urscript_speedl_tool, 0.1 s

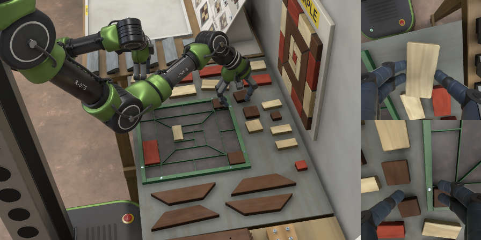R 94 1057 1180, 0 100 0, -99 0 -15, 53, tips 0 -35 145, 12 34 146, -12 34 146. L -198 1051 1307, 0 100 0, 17 0 99, 40, tips 0 28 145, 12 -29 147, -12 -29 147. Base. Camera 1107, -5 69 72, 100 8 0

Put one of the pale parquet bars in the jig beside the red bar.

speedl(in_tool([0.059, -0.085, 0.011, -0.01, 0.01, -0.04]), a=5) # right
rq_move(148) # right
set_thumb([0.000, 0.000, 0.000]) # right
set_index([0.000, 0.000, 0.000]) # right
set_middle([0.000, 0.000, 0.000]) # right
speedl(in_tool([-0.094, -0.198, -0.008, -0.02, 0.01, 1.30]), a=5) # left
rq_move(204) # left
set_thumb([0.000, 0.000, 0.000]) # left
set_index([0.000, 0.000, 0.000]) # left
set_middle([0.000, 0.000, 0.000]) # left
set_base([0.000, 0.000, 0.00])
